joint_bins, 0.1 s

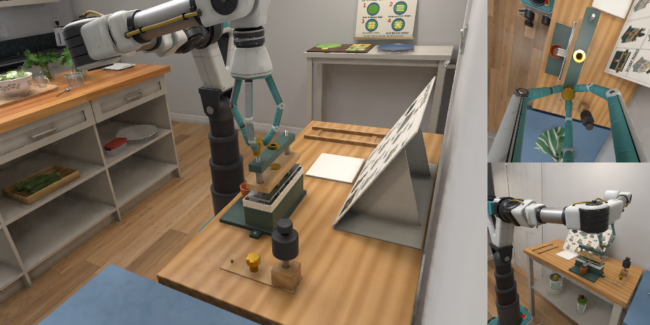R joints 124 84 -111 93 -86 101 -159, 431 -502 225, 0 0 -100, 98 -21 0, 25, tips 0 -19 200, 16 9 199, -16 9 200. Torso joints 407. Base. Camera 786 -1133 539, -47 76 -44, 87 49 -8

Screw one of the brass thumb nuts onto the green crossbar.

127 129 128 129 128 127 128 14 128 128 128 128 128 128 128 128 128 128 128 128 128
